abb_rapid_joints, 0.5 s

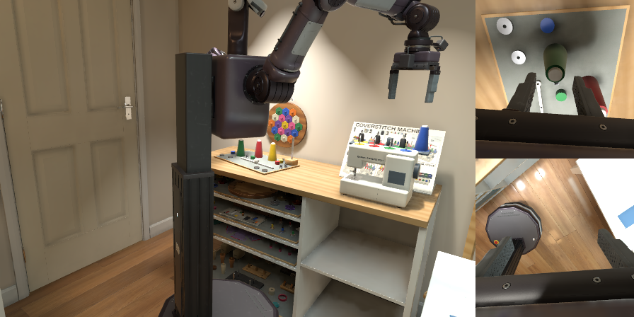R joints -2 143 5 96 -84 53 103, 399 -433 1201, 0 0 -100, 0 -100 0, 110. L joints -31 115 -9 75 -53 31 8, 384 638 902, 0 0 -100, 99 12 0, 47. Torso joints 716. Base. Camera -440 -1084 1251, 41 88 -25, 91 -42 3
T_ROB_R: MoveAbsJ [-1.8,143.3,5.2,96.2,-83.7,53.1,102.8], vmax, fine, tool0;
T_ROB_R: g_MoveTo 110.0;
T_ROB_L: MoveAbsJ [-30.9,115.5,-9.5,75.5,-52.6,30.9,8.4], vmax, fine, tool0;
T_ROB_L: g_MoveTo 47.1;
Set_torso [716.1];
Set_base [0.0,0.0,0.0];

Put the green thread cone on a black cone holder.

T_ROB_R: MoveAbsJ [-1.9,143.4,5.2,96.2,-83.7,53.1,102.9], vmax, fine, tool0;
T_ROB_L: MoveAbsJ [-33.9,114.6,-7.9,75.1,-50.9,30.1,9.0], vmax, fine, tool0;
